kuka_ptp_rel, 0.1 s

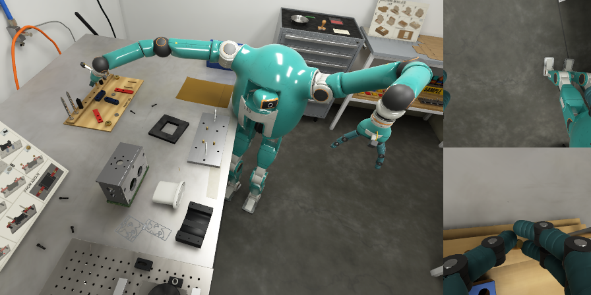R joints 71 83 -89 36 -107 66 -40, 370 -867 973, -17 -67 -72, -90 -20 40, 0, tips 0 -9 146, 12 5 145, -12 11 147. L joints 3 129 17 94 -51 95 -75, 352 435 1193, 0 1 -100, 0 -100 -1, 126, tips 0 75 145, 12 -74 147, -12 -74 147. Torso joints 481. Base. Camera 1074 267 1804, -60 -28 -75, -50 86 8

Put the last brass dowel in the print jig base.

R: PTP_REL {A1 3.82, A2 1.72, A3 -4.27, A4 2.91, A5 1.09, A6 1.45, A7 1.81}
L: PTP_REL {A1 0.40, A2 -0.11, A3 -0.03, A4 0.03, A5 -0.08, A6 0.20, A7 0.10}
